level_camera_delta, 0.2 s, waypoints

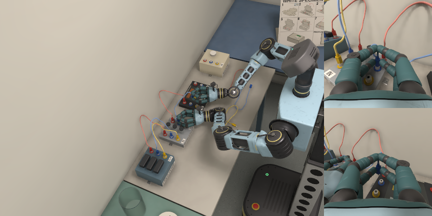R -24 1498 1295, -100 2 4, 4 1 100, 0, tips 19 -3 129, 19 6 130, -19 11 131, -19 -10 131. L -110 1542 1170, -100 2 0, 0 0 100, 0, tips 19 4 130, 19 -6 131, -19 -12 131, -19 10 130. Base. Camera 1615, -10 77 63, 99 13 0

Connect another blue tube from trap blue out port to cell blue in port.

R501500500500500500500t500527480i500460463m500455462r500544462 L501498500500500500516t500513501i500489500m500495501r500507501 B500500500
